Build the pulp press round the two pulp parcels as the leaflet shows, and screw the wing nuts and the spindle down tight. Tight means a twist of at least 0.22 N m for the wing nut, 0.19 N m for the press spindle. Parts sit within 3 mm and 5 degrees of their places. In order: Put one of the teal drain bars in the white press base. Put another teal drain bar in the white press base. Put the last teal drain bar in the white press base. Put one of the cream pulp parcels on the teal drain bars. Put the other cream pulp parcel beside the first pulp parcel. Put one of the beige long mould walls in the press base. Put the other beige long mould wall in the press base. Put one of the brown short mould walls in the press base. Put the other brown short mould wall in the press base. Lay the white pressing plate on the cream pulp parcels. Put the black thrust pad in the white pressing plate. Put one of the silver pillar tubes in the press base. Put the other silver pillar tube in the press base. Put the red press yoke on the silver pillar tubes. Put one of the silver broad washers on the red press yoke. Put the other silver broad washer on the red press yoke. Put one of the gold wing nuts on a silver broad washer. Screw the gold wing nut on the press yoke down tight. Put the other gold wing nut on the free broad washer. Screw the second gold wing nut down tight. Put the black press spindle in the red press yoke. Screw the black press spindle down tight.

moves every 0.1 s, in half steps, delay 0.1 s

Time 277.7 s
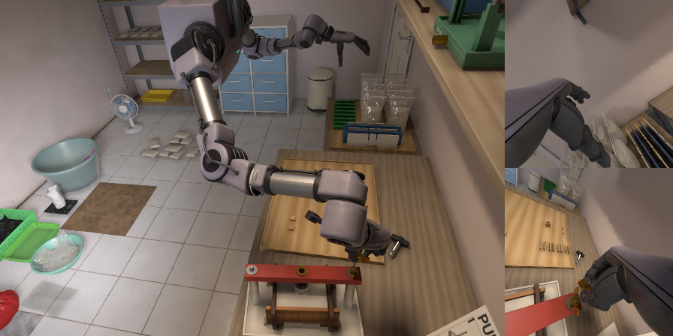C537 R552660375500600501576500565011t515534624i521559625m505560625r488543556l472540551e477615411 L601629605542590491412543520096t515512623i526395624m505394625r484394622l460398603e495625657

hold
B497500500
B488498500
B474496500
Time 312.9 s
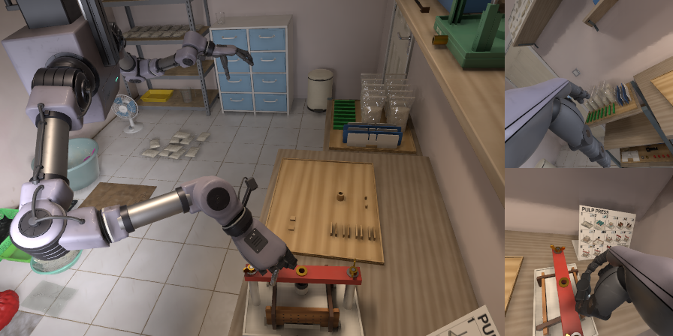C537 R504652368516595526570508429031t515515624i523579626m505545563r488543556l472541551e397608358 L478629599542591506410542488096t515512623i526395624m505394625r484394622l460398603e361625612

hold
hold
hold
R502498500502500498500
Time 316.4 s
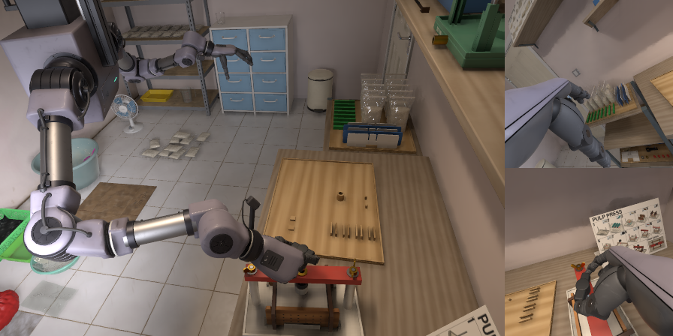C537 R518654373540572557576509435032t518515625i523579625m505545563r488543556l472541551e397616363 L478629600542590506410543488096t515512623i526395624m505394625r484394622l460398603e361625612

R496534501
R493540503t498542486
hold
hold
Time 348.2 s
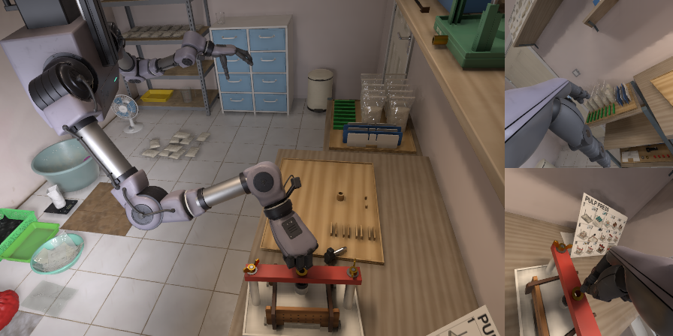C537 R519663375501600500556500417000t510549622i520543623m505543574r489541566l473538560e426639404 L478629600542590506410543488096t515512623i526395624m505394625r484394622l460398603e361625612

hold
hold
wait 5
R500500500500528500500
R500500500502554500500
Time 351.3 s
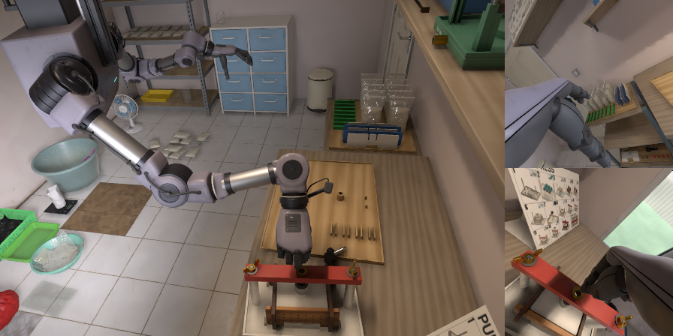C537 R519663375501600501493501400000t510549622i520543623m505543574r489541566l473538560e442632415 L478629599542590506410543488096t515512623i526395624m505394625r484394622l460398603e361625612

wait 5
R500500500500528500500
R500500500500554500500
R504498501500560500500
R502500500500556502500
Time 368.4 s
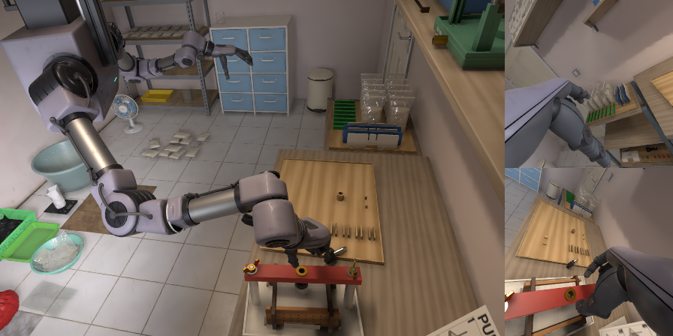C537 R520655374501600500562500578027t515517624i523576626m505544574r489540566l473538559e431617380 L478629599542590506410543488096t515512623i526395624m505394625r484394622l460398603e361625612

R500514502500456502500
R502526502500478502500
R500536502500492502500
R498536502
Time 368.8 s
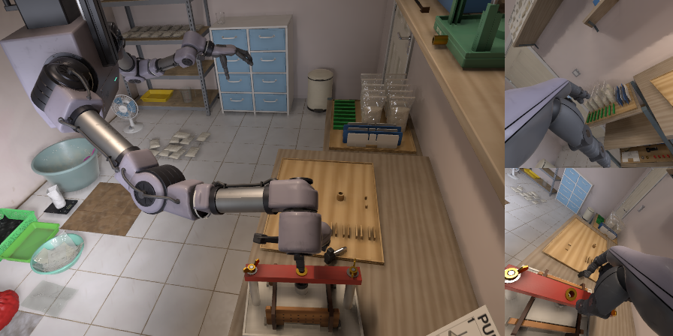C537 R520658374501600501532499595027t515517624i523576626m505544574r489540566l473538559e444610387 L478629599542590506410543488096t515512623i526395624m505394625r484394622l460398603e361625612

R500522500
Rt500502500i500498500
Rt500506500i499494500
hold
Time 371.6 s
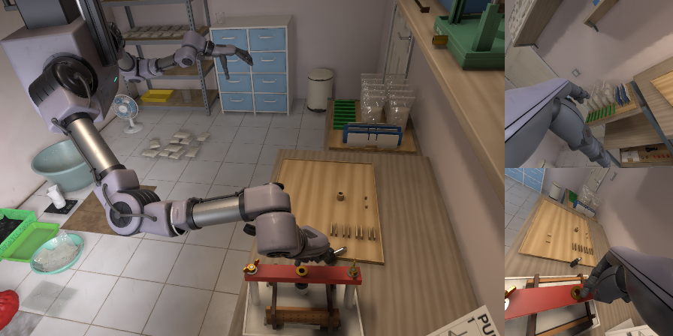C537 R519663375500600500570500572000t510556617i519533618m505546570r489540560l473538555e428621380 L478629599542590506410543488096t515512623i526395624m505394625r484394622l460398603e361625612

R500500500500506500500t508517490m500500497l500501498
Rt508516491i499482486m500500497r500501498l500501498
Rm500500497r500501499l500501498
Rr500502499
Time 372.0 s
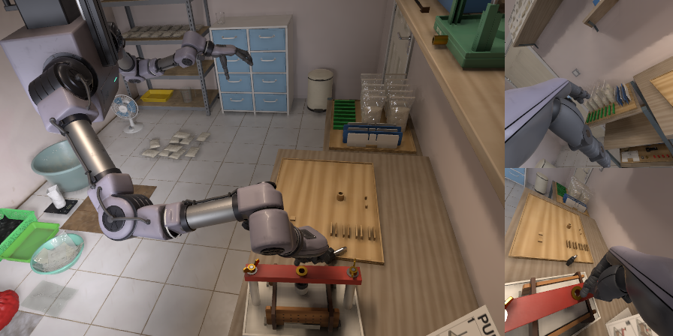C537 R519663375500600501576500565000t511558616i519533618m505547567r488541557l473539552e425622379 L478629599542590506410543488096t515512623i526395624m505394625r484394622l460398603e361625612

Rl500501499
R500500500500504498500m500499498
R500500500500526500500
R500500500500550500500
R500500500500558500500
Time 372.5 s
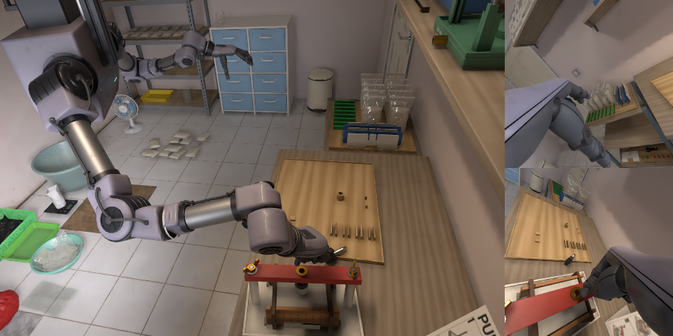C537 R519663375500600501580500559000t511559616i519533618m505547566r488543556l472540551e423623378 L478629599542590506410543488096t515512623i526395624m505394625r484394622l460398603e361625612

R498500500500556500500
R500500500500548498500
R500500502500540498500
R500500502500524500500
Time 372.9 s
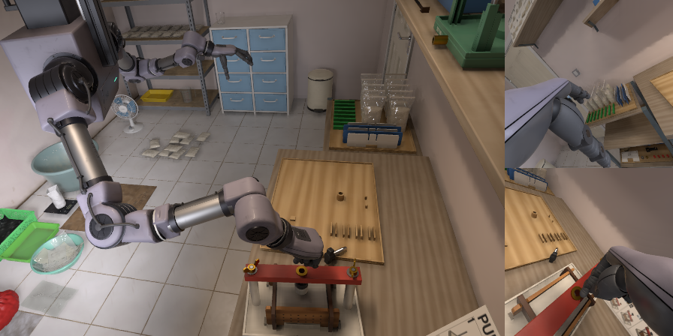C537 R519663374500600501597499523000t511559616i519533618m505547566r488543556l472540551e416627378 L478629599542590506410543488096t515512623i526395624m505394625r484394622l460398603e361625612

hold
hold
hold
hold
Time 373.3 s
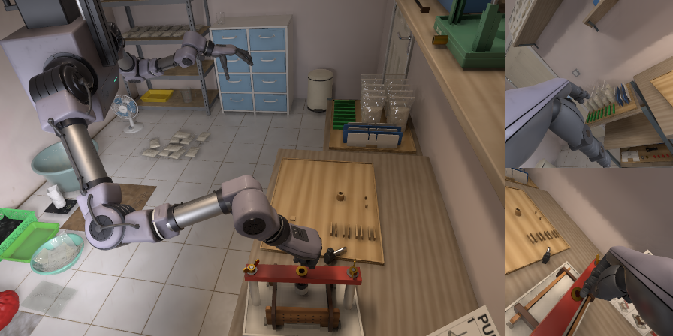C537 R519663375501600501599499513000t511559616i519533618m505547566r488543556l472540551e415628379 L478629599542590506410543488096t515512623i526395624m505394625r484394622l460398603e361625612

R500502500500526500500
R500502500500556500500
R498502502500584502500
R500500502500598502500
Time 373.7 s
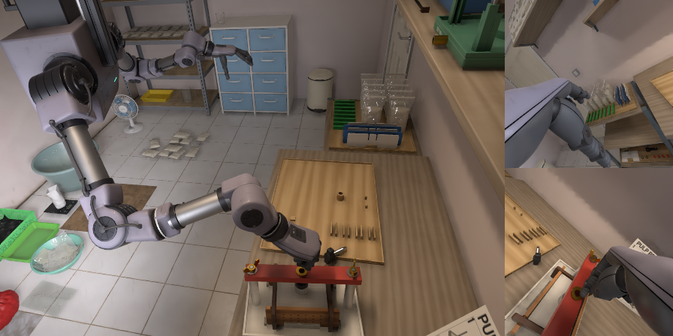C537 R519663374500600501599500487000t511559616i519533618m505547566r488543556l472540551e415631382 L478629599542591506410543488096t515512623i526395624m505394625r484394622l460398603e361625612

R502500502500592500500
R500500502498576500500
R500500500498558500500
R500500500498542502500
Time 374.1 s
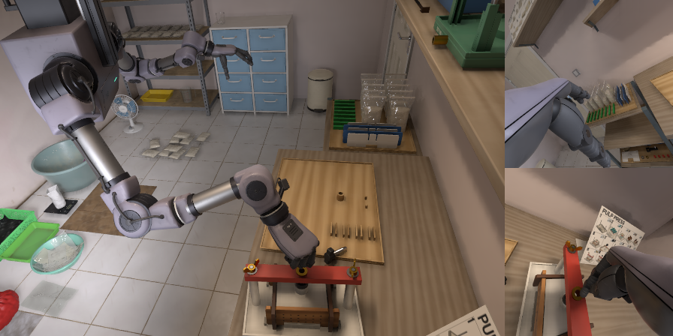C537 R519663375501600501573500432000t511559616i519533618m505547566r488543556l472540551e421639397 L478629600542590506410543488096t515512623i526395624m505394625r484394622l460398603e361625612

R500500500500526502500
R500500502500514500500
hold
R500500500
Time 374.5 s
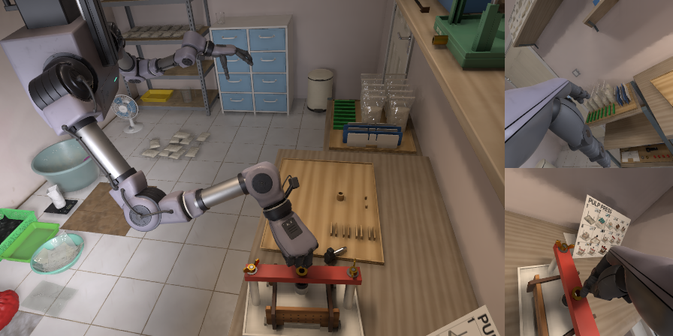C537 R519663375501600501560500420000t511559616i519533618m505547566r488543556l472540551e425639403 L478629599542590506410543488096t515512623i526395624m505394625r484394622l460398603e361625612

hold
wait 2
R500500500500526502500
R500500500500554502500
R502500502500562500500
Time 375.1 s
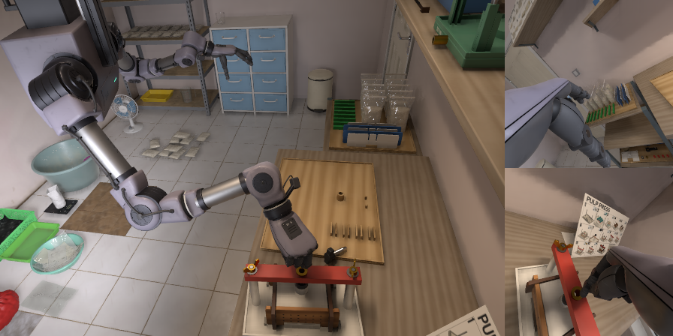C537 R519663374500600501554500416000t511559616i519533618m505547566r488543556l472540551e427639404 L478629599542591506410542488096t515512623i526395624m505394625r484394622l460398603e361625612

R502500502500556500500
R500500500500550502500
R500500502500540502500
R500500502498522500500
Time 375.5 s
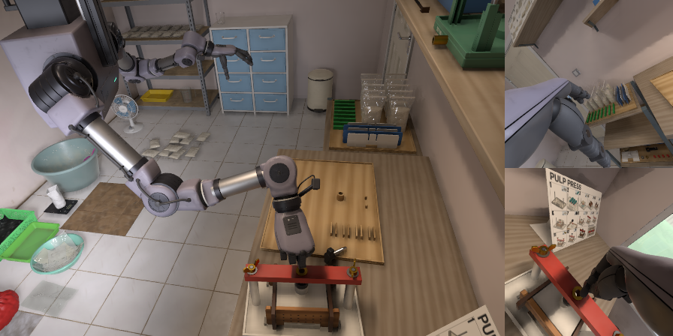C537 R519663375501600501516501401000t511559616i519533617m505547566r488543556l472540551e436636412 L478629599542590506410543488096t515512623i526395624m505394625r484394622l460398603e361625612

R498500500498508500500
hold
hold
hold
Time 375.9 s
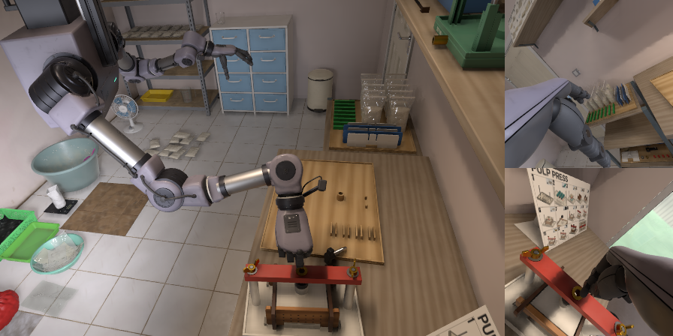C537 R519663375501600500506500400000t511559616i519533617m505547566r488543556l472540551e438634414 L478629599542590506410543488096t515512623i526395624m505394625r484394622l460398603e361625612

hold
Rt506515492i499487490
Rt505509496i500494496m500498502
Rt503489506i502523509m500497519r500499502
Rt502456511i504548511m500517548r500498505l500499503
Rt503436507i506567505m500552556r500497507l500499504
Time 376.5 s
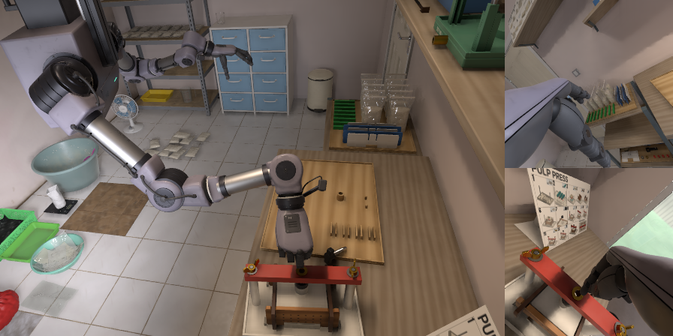C537 R519663375501600500506500400000t511555618i520540621m505543575r488543557l472540551e438634414 L478629599542590506410543488096t515512623i526395624m505394625r484394622l460398603e361625612

Rt503447505i505552503m500555541r500499505l500500506
Rt503466497m500541513r500499506l500499505
Rt502483497i501510498m500518500l500499504
Ri501508498m500510500l500499503
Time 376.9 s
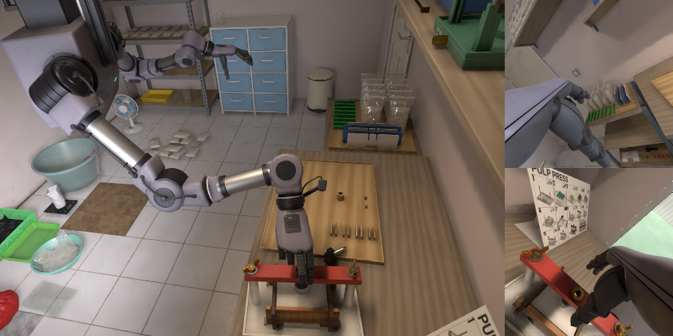C537 R519663375501600500506500400088t514495625i525599626m505598625r489540564l473539557e438634414 L478629599542590506410543488096t515512623i526395624m505394625r484394622l460398603e361625612

Rl500499502
Rm500503500
R502500502502498498500t500506502i500498501m500498500
R504502513504490490500t500510502i500495501m500494500
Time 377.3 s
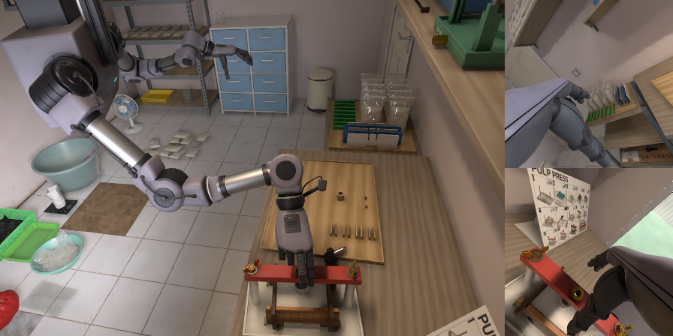C537 R519663375501600500506500400096t515488623i526605625m505606625r489540566l473537560e438634414 L478629599542590506410543488096t515512623i526395624m505394625r484394622l460398603e361625612

R508504524508480479500t500513501i499492501m500491500
R512506539514470466500t500512500i499491500m500489500
R518506548516462456500t500509499i499490500m500489500
R520506552516458452500t500509500i499490500m500489500
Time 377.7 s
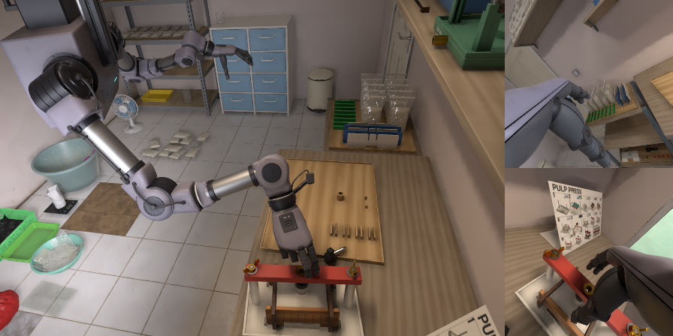C537 R522663381518598509523505403078t515503625i525595626m505595625r489540566l473537560e431639412 L478629599542591506410543488096t515512623i526395624m505394625r484394622l460398603e361625612

R520506552518458452500t500509500i499490500m500489500
R515504541517466460500t500511500i499489500m500489500
R511502528511476471500t500510500i499489500m500489500
R506500515507488485500t500503500i499490500m500495500
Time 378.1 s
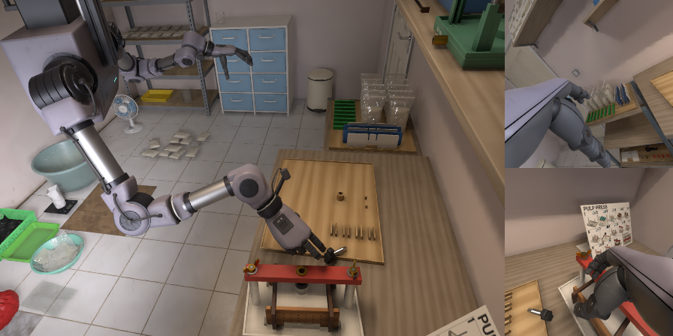C537 R526664391541587528550504413053t515514625i524582626m505582625r489540566l473537560e416645405 L478629599542591506410542488096t515512623i526395624m505394625r484394622l460398603e361625612

R501500506503496494500t500502500i500496500m500495500
Rt500499500m500499500
Rt500510499i500495499m500494499r500500499l500500499
Rt500501500i500498500m500498500r500499500 B501501500
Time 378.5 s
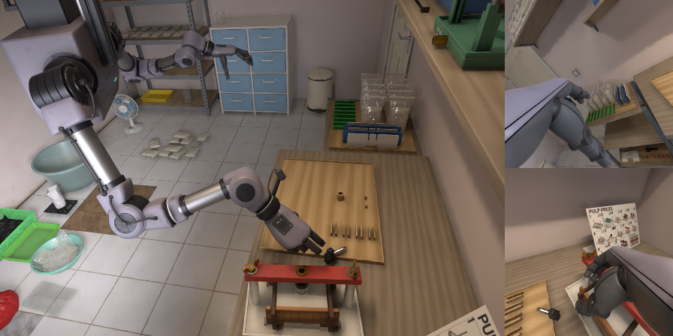C537 R527664393544584531553503415044t515517625i523576626m505576625r489540566l473537560e413646404 L478629599542590506410543488096t515512623i526395624m505394625r484394622l460398603e361625612

Rt500503500i500497500m500498500r500499500 B507507500
Rt500498500i500502500m500501500r500500501 B518518501
R505500505i500501500l500500501 B528528502
B533532502
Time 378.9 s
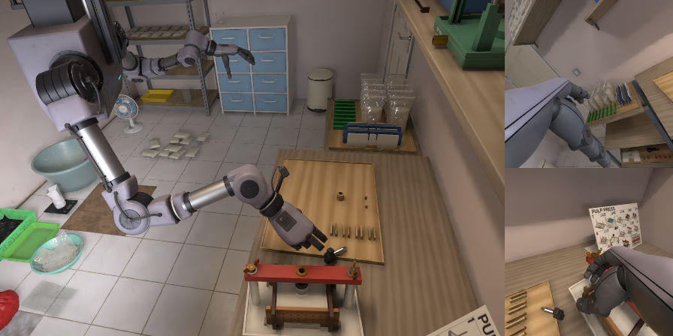C537 R531664398544584531553503415038t515520624i523573625m505574625r489540566l473537559e416646407 L482629604542590506410543488096t515512623i526395624m505394625r484394622l460398603e364625616

B531530501
B522522501
B510510501
hold
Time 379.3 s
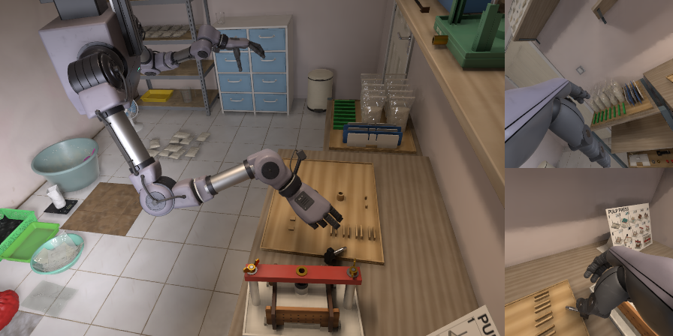C537 R542664413544584531553504415039t515520624i523574625m505574625r489540567l473537560e427646421 L492628619542590506410543488096t515512623i526395624m505394625r484394622l460398603e374625629

hold
hold
hold
hold
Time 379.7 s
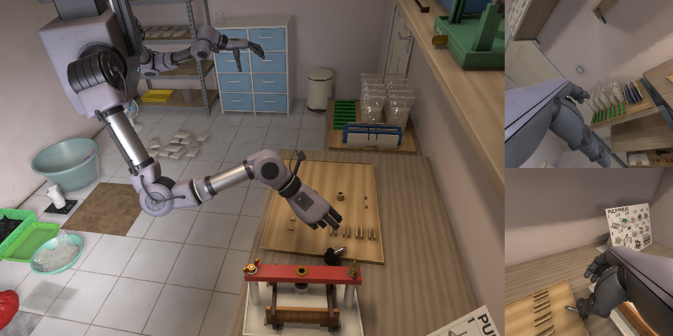C537 R541664412544584531553504415039t515520624i523574625m505574625r489540567l473537560e427646422 L491629618542590506410543488096t515512623i526395624m505394625r484394622l460398603e374625630

hold
R500518500
R500538500
R498564500
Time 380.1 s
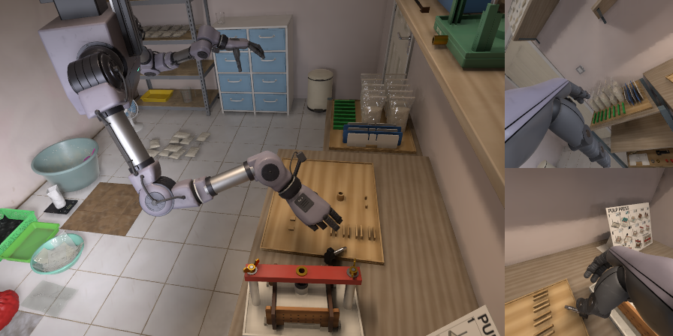C537 R541667412544584531553503415039t515520624i523574625m505574625r489540567l473537560e427646422 L491629618542590506410543488096t515512623i526395624m505394625r484394622l460398603e374625630

R498580498
R498586498
R498580500
R498560500
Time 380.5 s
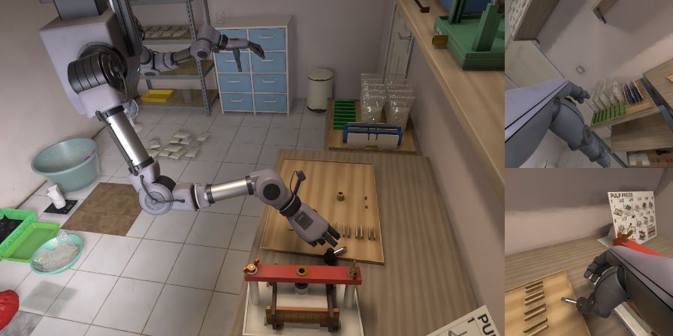C537 R541683411544584531553504416040t515520624i523574625m505574625r489540567l473537560e425648425 L491629618542590506410543488096t515512623i526395624m505394625r484394622l460398603e374625630

R498540498
R500522498
R500508500
hold
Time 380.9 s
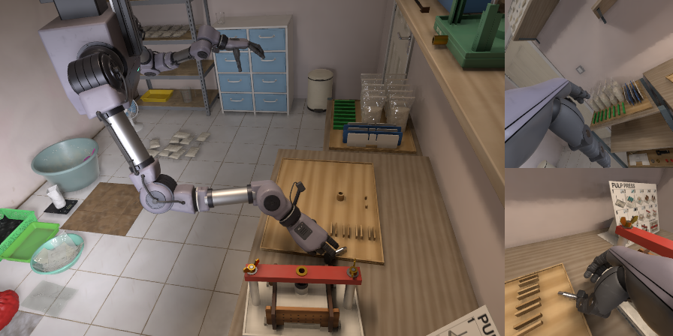C537 R541691411544584531553504416040t515520624i523574625m505574625r489540567l473537560e425649428 L491629618542590506410543488096t515512623i526395624m505394625r484394622l460398603e374625630

R500500500
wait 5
R498500500
hold
R498500498
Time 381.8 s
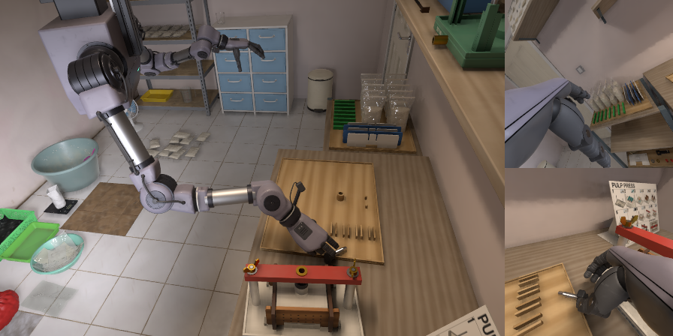C537 R541691411544584531553504415040t515520624i523574625m505574625r489540567l473537560e425649428 L491629618542590506410543488096t515512623i526395624m505394625r484394622l460398603e374625630

hold
hold
R510510502498500500500
R518520503496500499500
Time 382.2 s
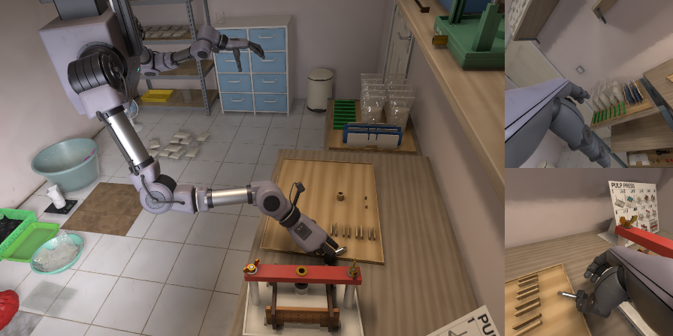C537 R541691411544584531553504415040t515520624i523574625m505574625r489540567l473537560e425649428 L491629618542590506410543488096t515512623i526395624m505394625r484394622l460398603e374625630

R516528503496502499500
R508530499
R502534500
R500534500
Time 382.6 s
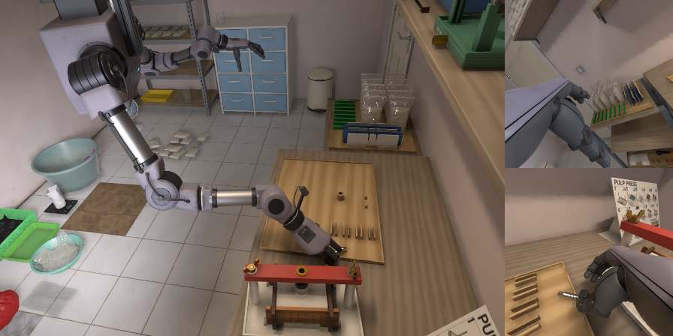C537 R544696411544585529553501415040t515520624i523574625m505574625r489540567l473537560e428649431 L491629618542590506410543488096t515512623i526395624m505394625r484394622l460398603e374625630

R500534500
R500534498
R500532500
R500526500
